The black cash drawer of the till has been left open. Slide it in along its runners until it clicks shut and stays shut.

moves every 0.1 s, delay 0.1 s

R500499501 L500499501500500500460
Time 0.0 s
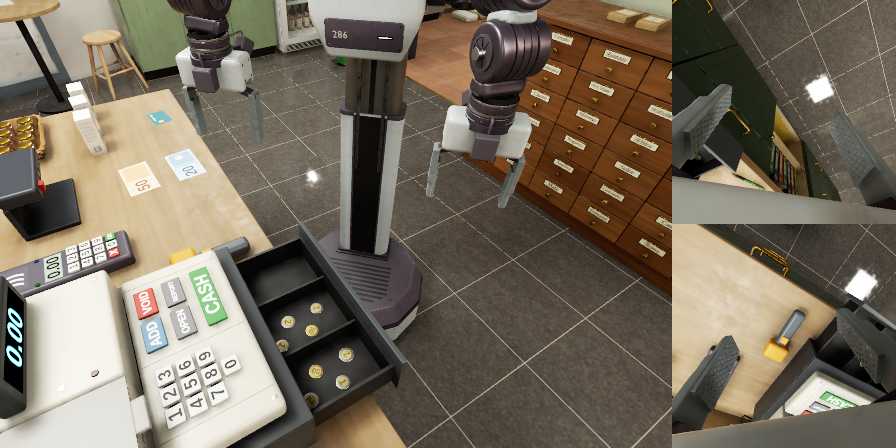C545 R448597406500600500597500476104e409514449 L551606371500600500597500476104e598515406

L493508501498504501460
L482522500496511503460
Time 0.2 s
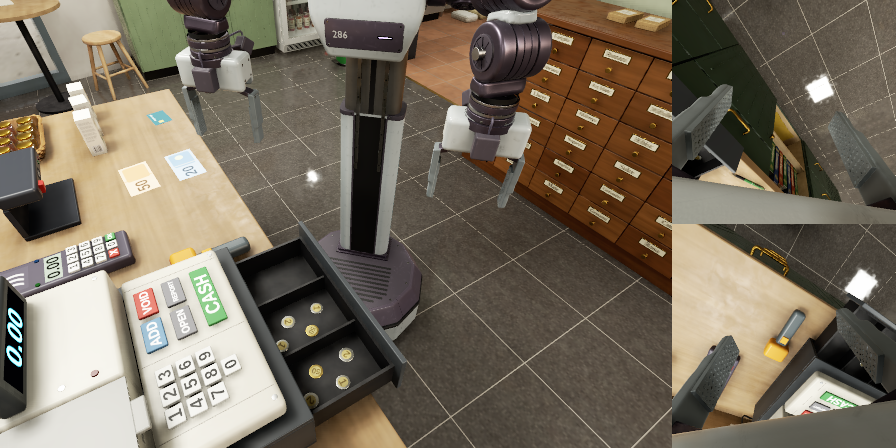C545 R448597406500600500597500476104e409514449 L551606371500600500597500476099e598515406

L472533499494516505460
L467535497493518505460
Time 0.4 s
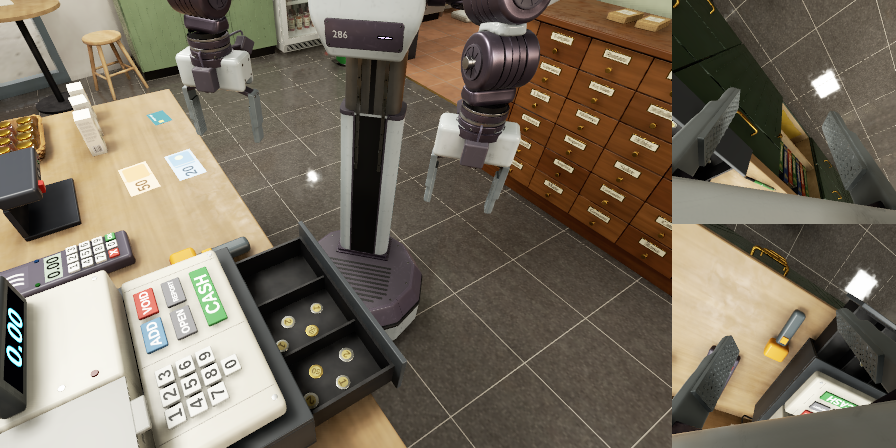C545 R449597406500600500597500476104e409514449 L547611371498600497595501468082e597517405

L465534496492518506460
R500500502 L464533495492518506460
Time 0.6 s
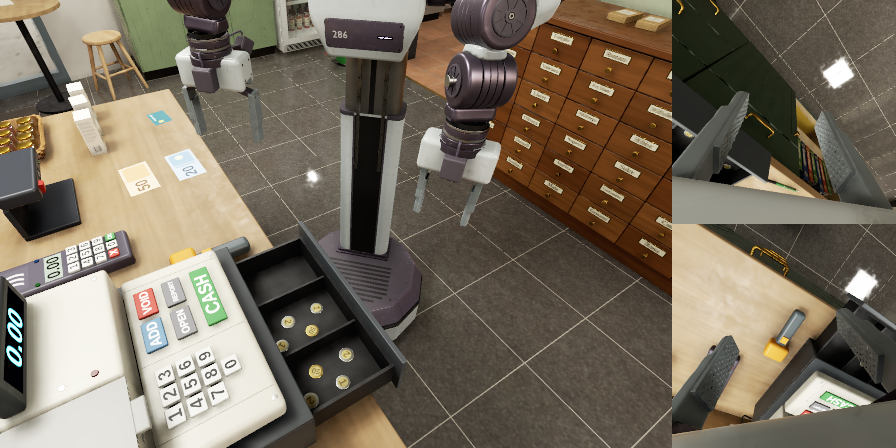C545 R449597406500600500597500476104e409514449 L541618370494600493590503456065e595521402

L464532494492518506460e483522489
L463530493492518506460e479522489
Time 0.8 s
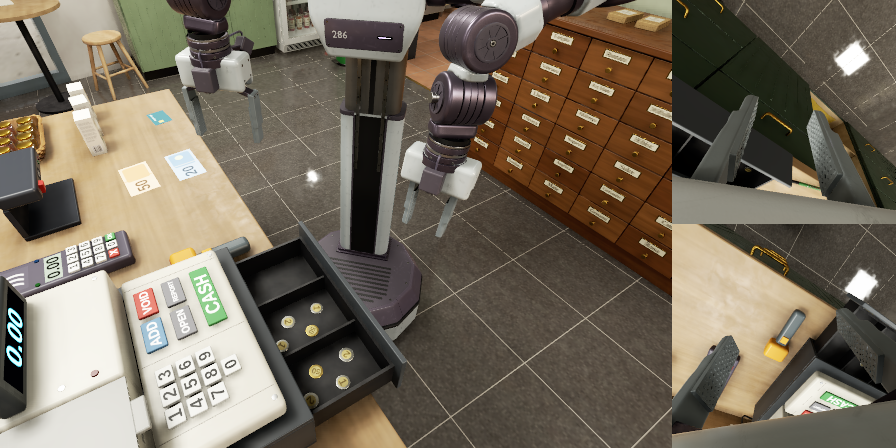C545 R448597406500600500597500476104e409514449 L534625369489599489584504446047e593526400

L462529492492518506460e479522490
L461527491492518506467
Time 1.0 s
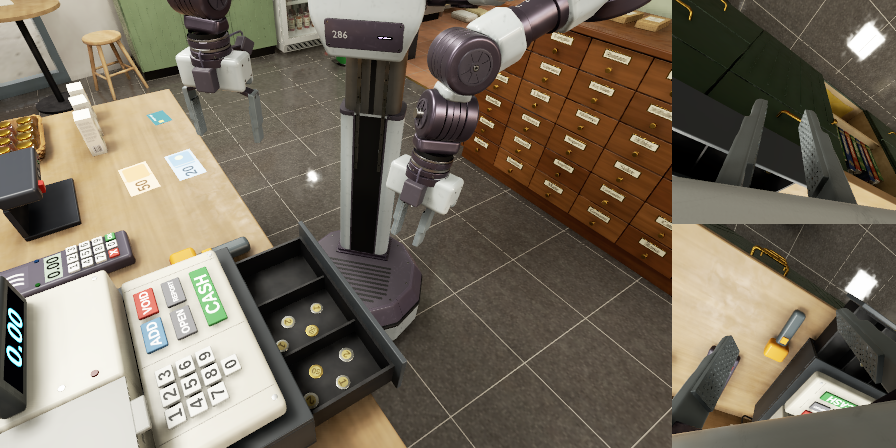C545 R448597406500600500597500476104e409514449 L527631367484598486577504436029e589530398

L460526490492518506500
L459524488492518506500
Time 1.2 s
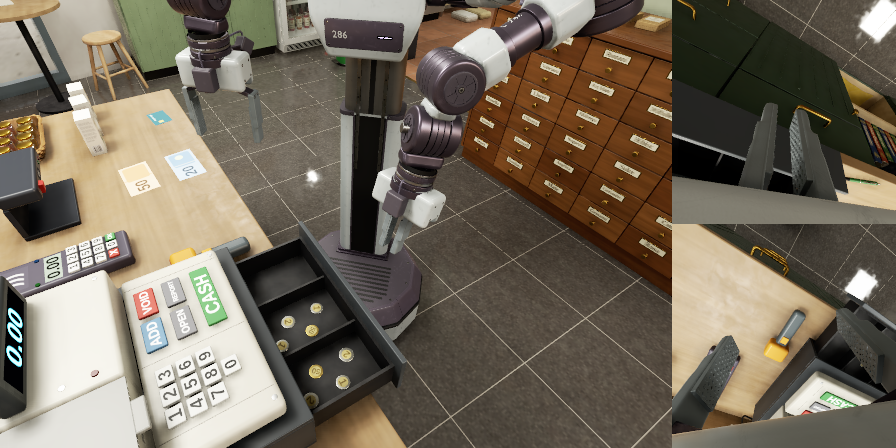C545 R448597406500600500597500476104e409514449 L519636366478596484569503427011e585534397

L462519488493516505500
L467515490494514505500
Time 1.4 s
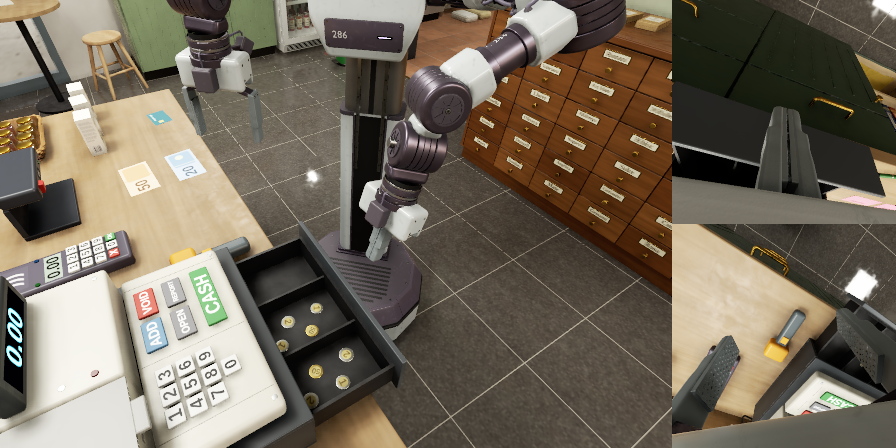C545 R448597406500600500597500476104e409514449 L513640364474595483562502421000e581539395

L478508493495509503500
L490504497
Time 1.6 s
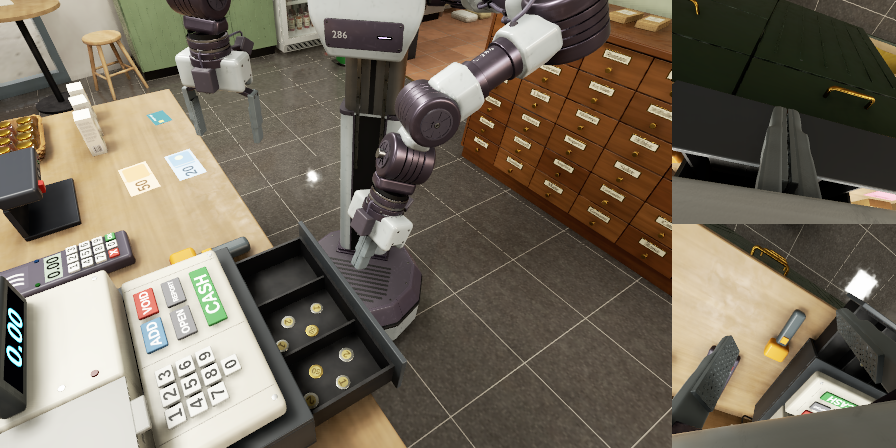C545 R448597406500600500597500476104e409514449 L505644361469593482552501415000e577542394

L498499500499501501500
hold
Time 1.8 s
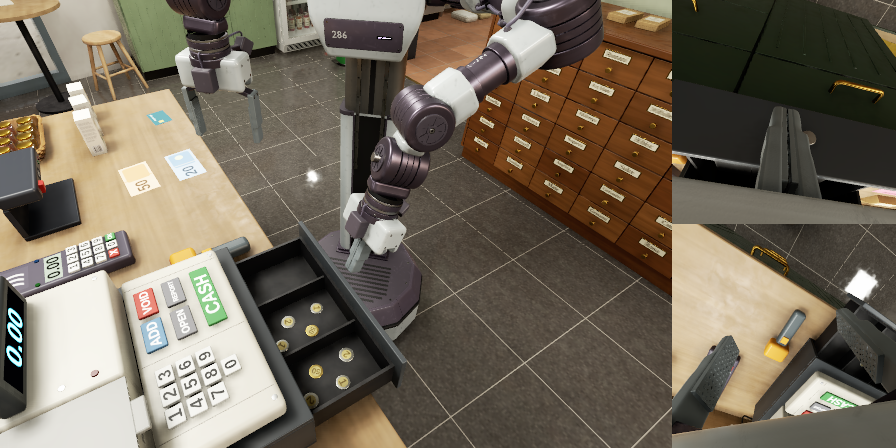C545 R448597406500600500597500476104e409514449 L504644361468593481551500414000e576544394

hold
hold
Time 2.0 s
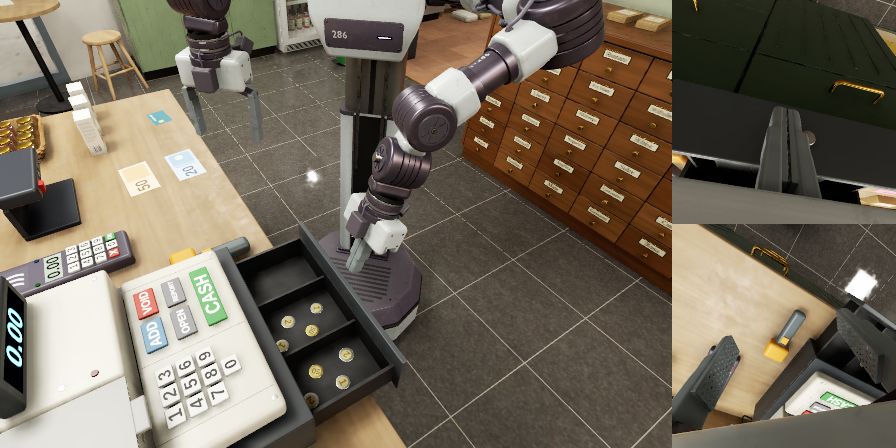C545 R448597406500600500597500476104e409514449 L504644361468593481551500414000e576544394

hold
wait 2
L500498501
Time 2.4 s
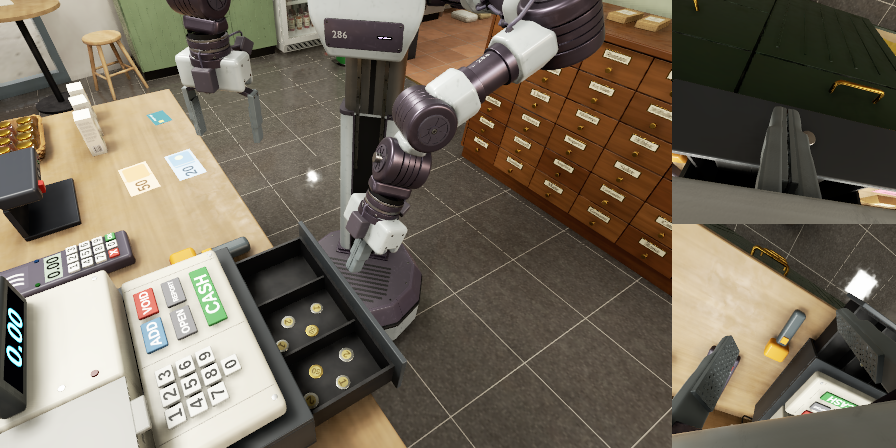C545 R448597406500600500597500476104e409514449 L504644361468593481551500414000e576544394

L492498496
L482499491
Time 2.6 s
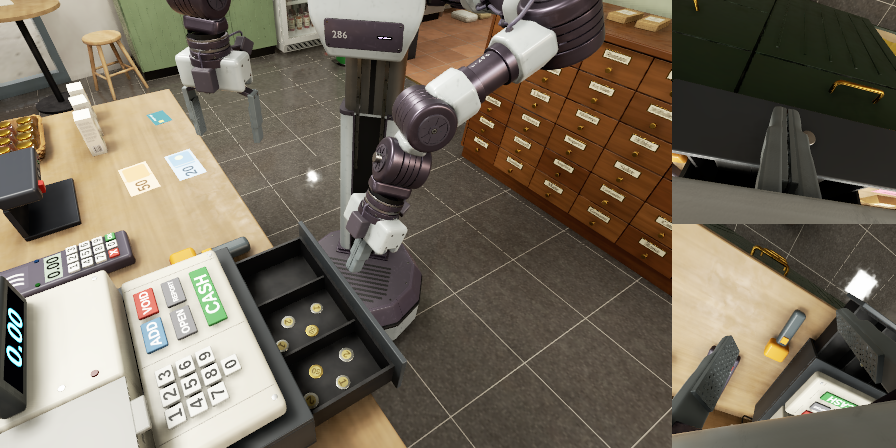C545 R448597406500600500597500476104e409514449 L504644361468593481551500414000e576544394

L474500486e468504498
L471500484e464504499
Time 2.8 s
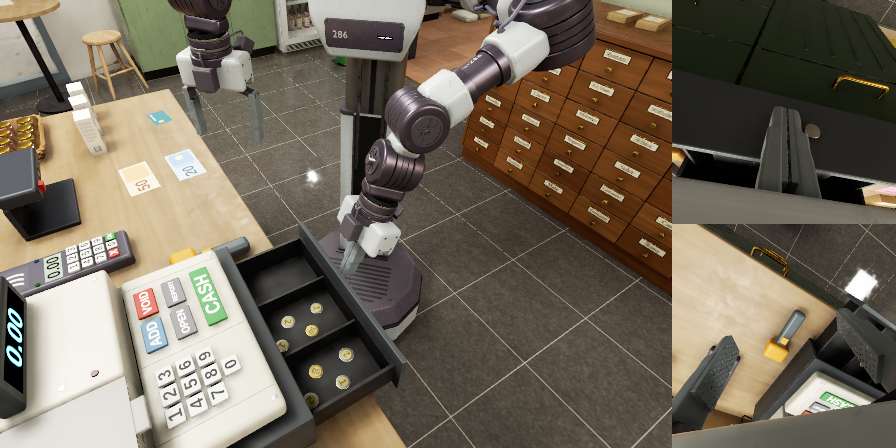C545 R449597406500600500597500476104e409514449 L501644359467593481551500414000e573544394

L466498480
L461498477
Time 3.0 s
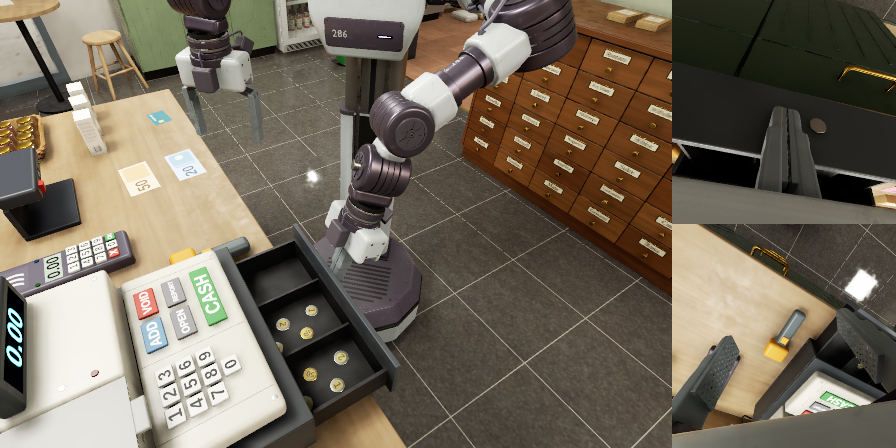C545 R448597406500600500597500476104e409514449 L494644355468593482551500414000e566545394

L458498476
L459499476
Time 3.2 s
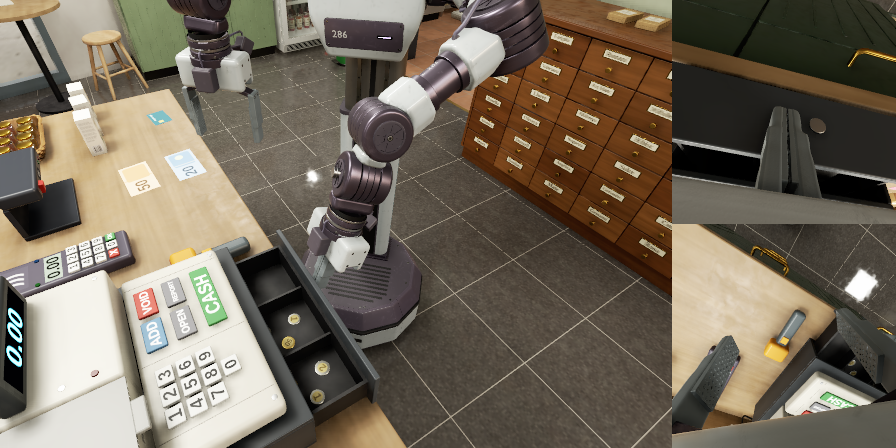C545 R448597406500600500597500476104e409514449 L486644350468593482550500414000e558547394

L463499479
L470499482
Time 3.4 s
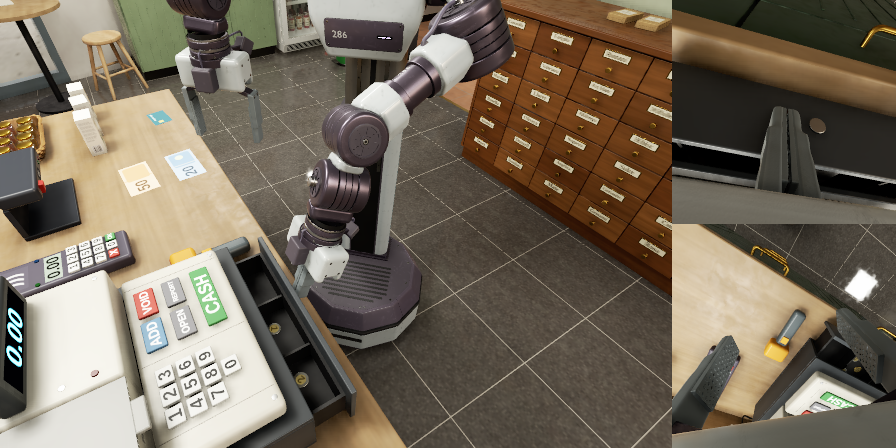C545 R448597406500600500597500476104e409514449 L478644345468593482550501414000e547549396

L478499487
L484498490
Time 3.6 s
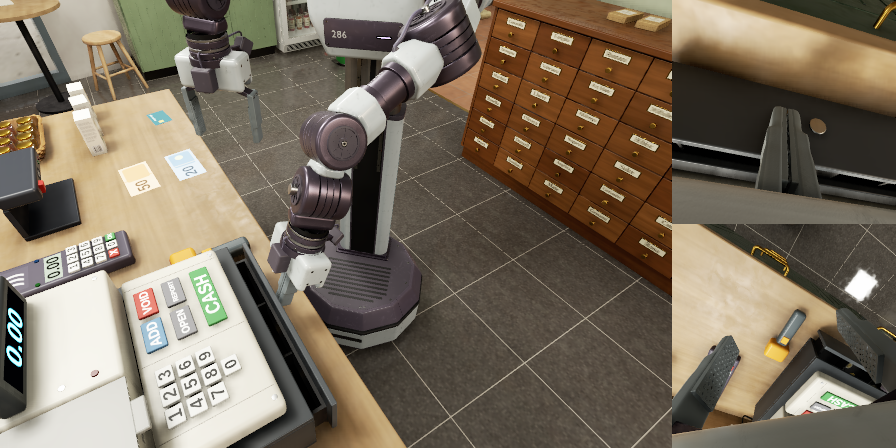C545 R448597406500600500597500476104e409514449 L473644343468593482550501414000e537553399

L489499493
L492498496
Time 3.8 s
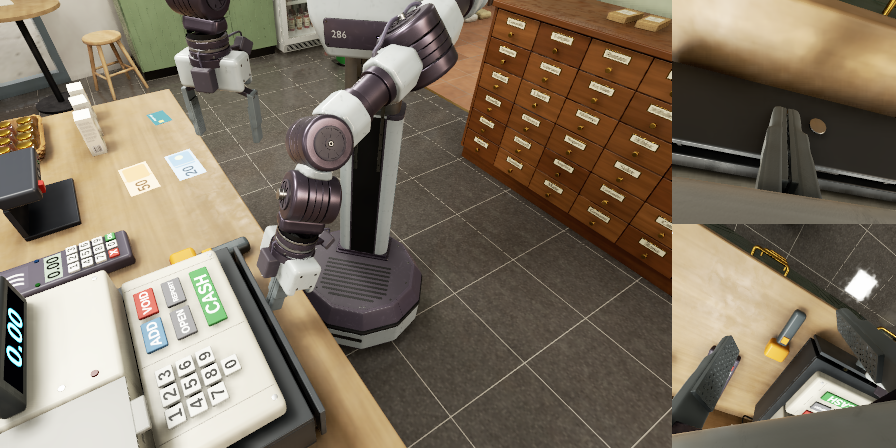C545 R448597406500600500597500476104e409514449 L469644340468593482550501414000e530556402

L496498499
hold
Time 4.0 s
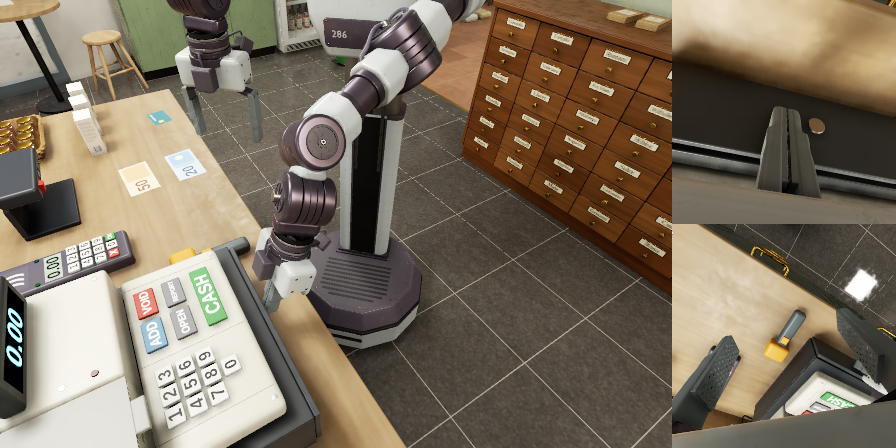C545 R448597406500600500597500476104e409514449 L468644339468593482551501414000e525559405

hold
R500500500 L498498500
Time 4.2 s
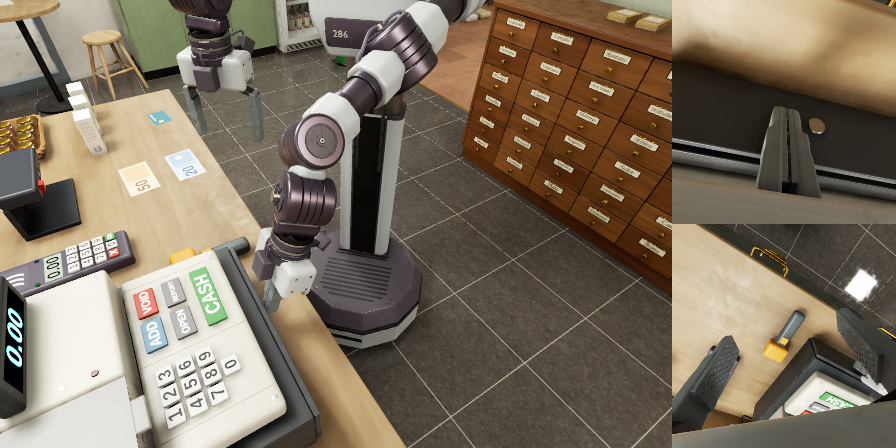C545 R449597406500600500597500476104e409514449 L468644339468593482551501414000e523560407

hold
L507496505500500499500
L523491515502500496500
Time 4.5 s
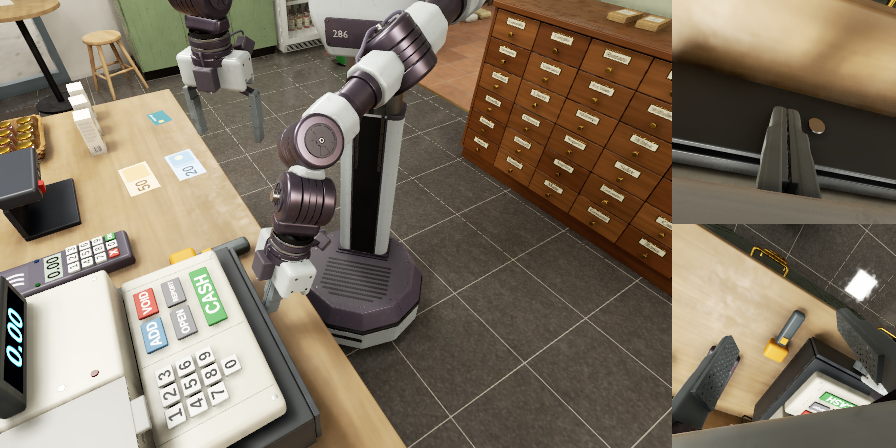C545 R449597406500600500597500476104e409514449 L468644339468593482551500414000e523561407

L539483524504500493540e549459474
R502499502 L546473529505500491540e546457479
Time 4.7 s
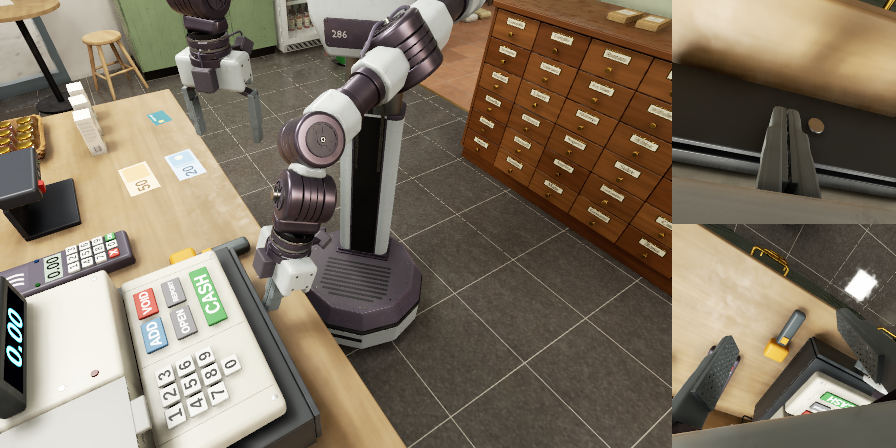C545 R448597406500600500597500476104e409514449 L470643341470594483551500414000e527556404

L547465529506500490540e534459488
R502498503 L541458527507500490540e519461497
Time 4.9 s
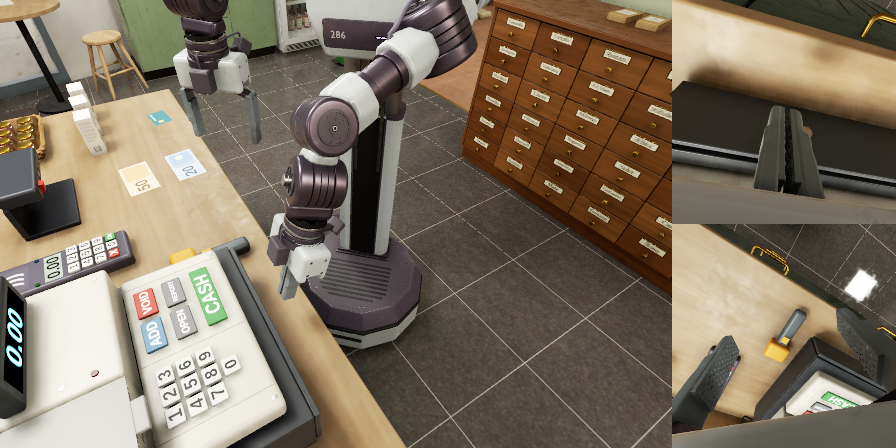C545 R448597406500600500597500476104e409514449 L478639345475596485551499414007e538547399

L533457522507500490540
L525461516506500491540
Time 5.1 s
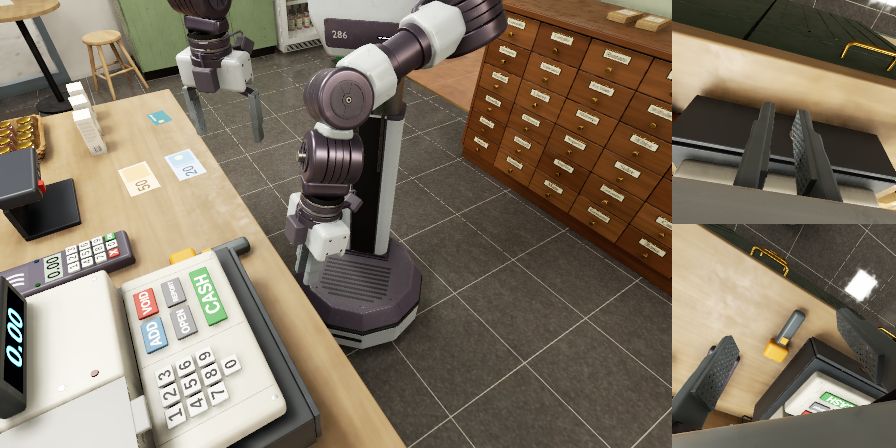C545 R449597406500600500597500476104e409514449 L486631350481598488551500414024e544539397

L517471511504500494540
L510483506503500496540
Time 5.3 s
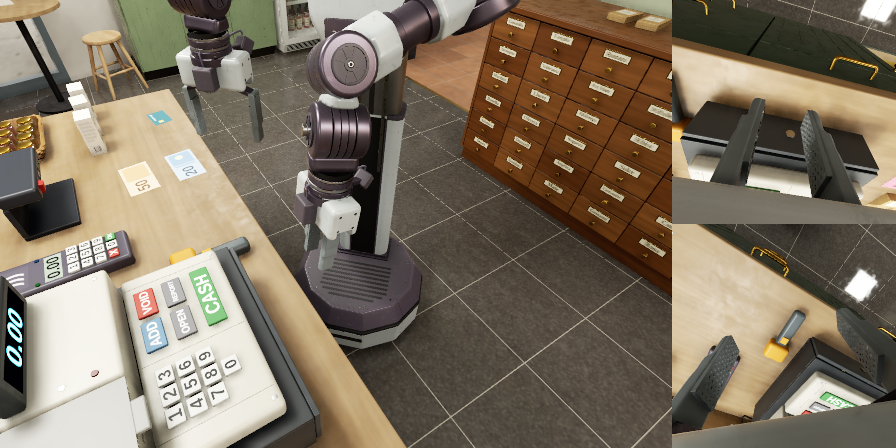C545 R448597406500600500597500476104e409514449 L491624353487599492551500414042e545533398

R502499501 L506494503501500498540
R503499501 L503499502501500499540
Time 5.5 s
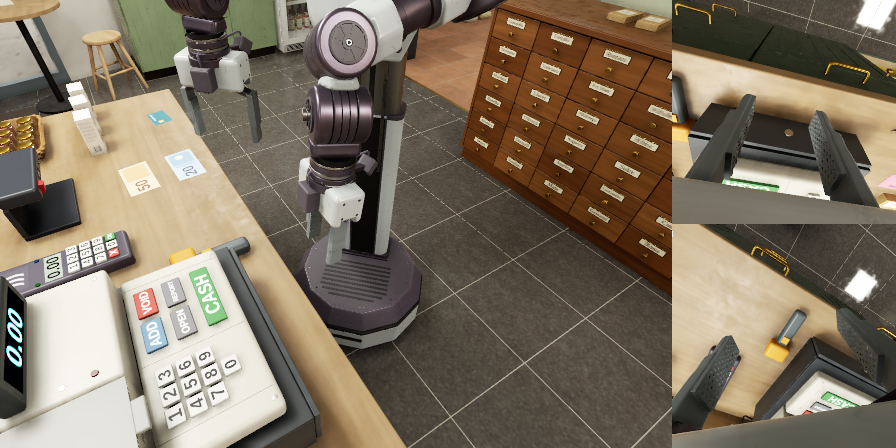C545 R448597406500600500597500476104e409514449 L493620354489599494551500414060e545530399

L502499502500500500535
hold
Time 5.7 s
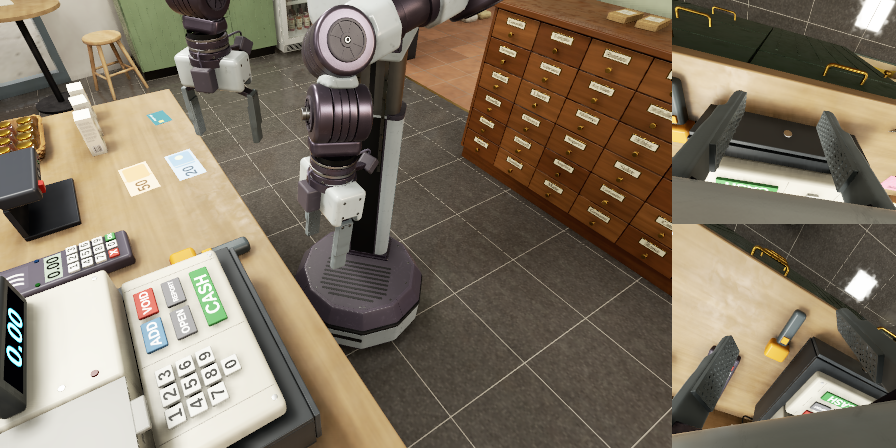C545 R448597406500600500597500476104e409514449 L493619354490599494550500414078e544530399

hold
hold
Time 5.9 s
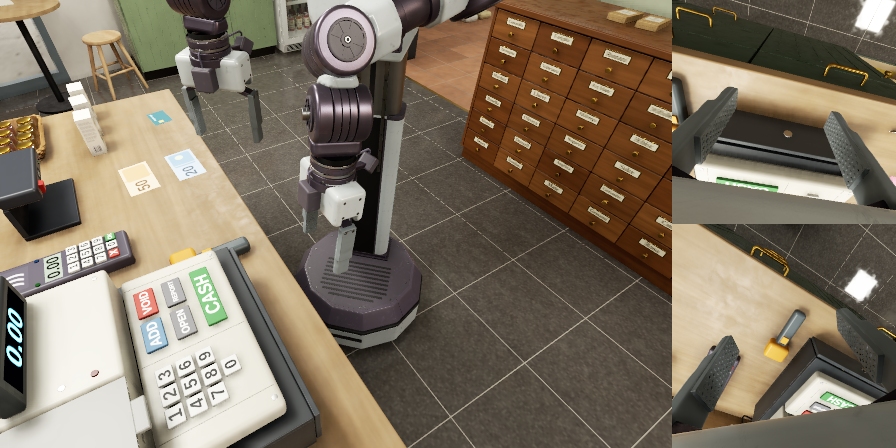C545 R448597406500600500597500476104e409514449 L493619354490599494550500414096e544530399

hold
hold
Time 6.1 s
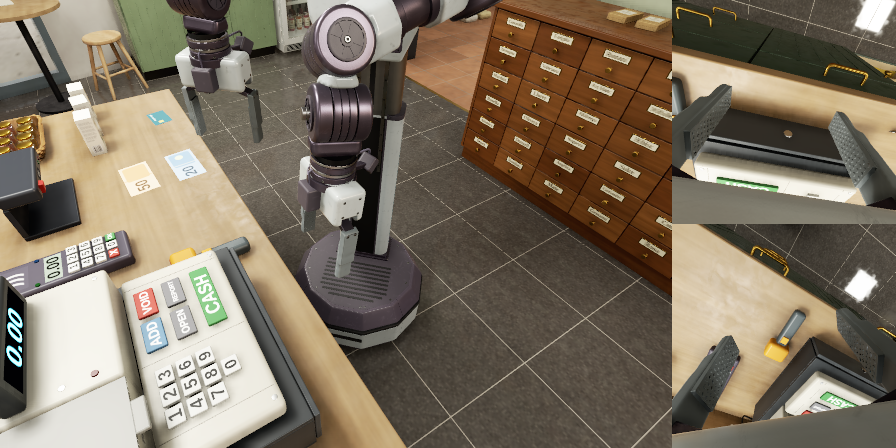C545 R448597406500600500597500476104e409514449 L493619354490599494550500414104e544530399

hold
L502500502
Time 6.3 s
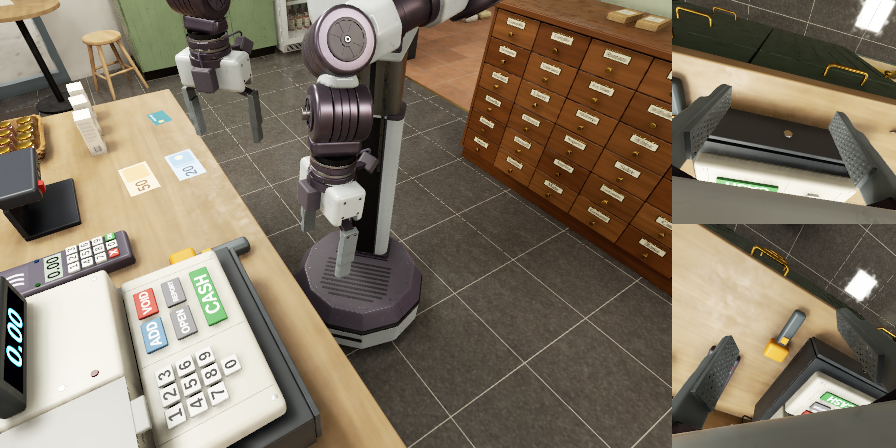C545 R448597406500600500597500476104e409514449 L493619354490599494550500414104e544530399

hold
hold
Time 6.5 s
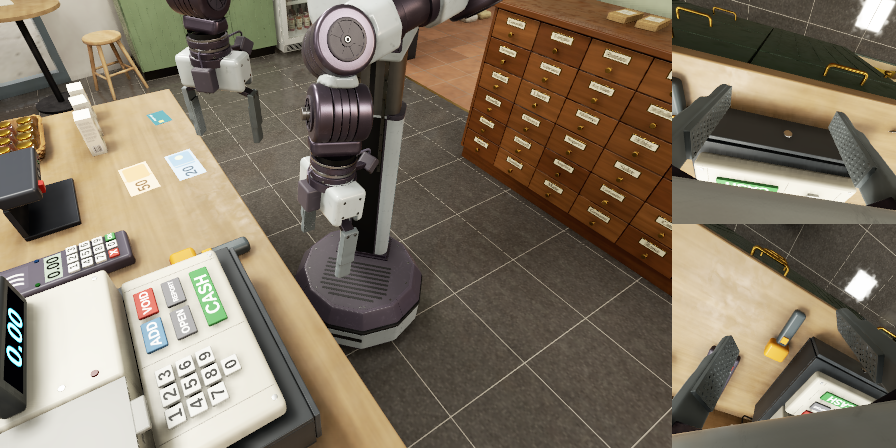C545 R448597406500600500597500476104e409514449 L493619354490599494550500414104e544530399

hold
hold
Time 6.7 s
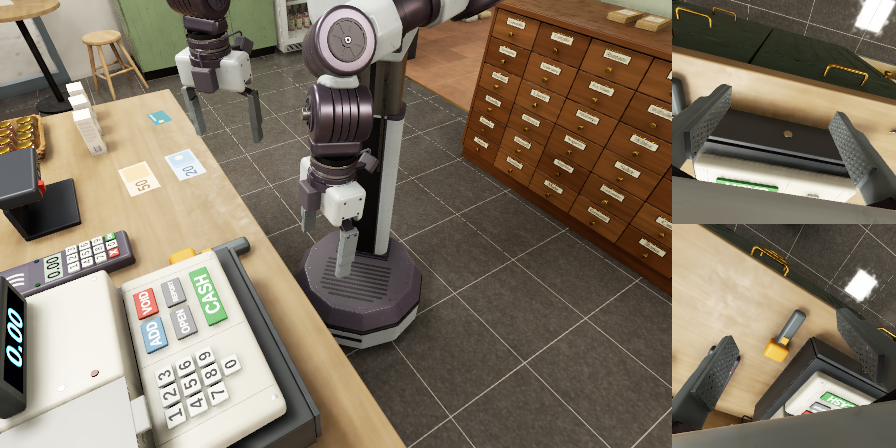C545 R448597406500600500597500476104e409514449 L493620354490599494550500414104e545530399

done
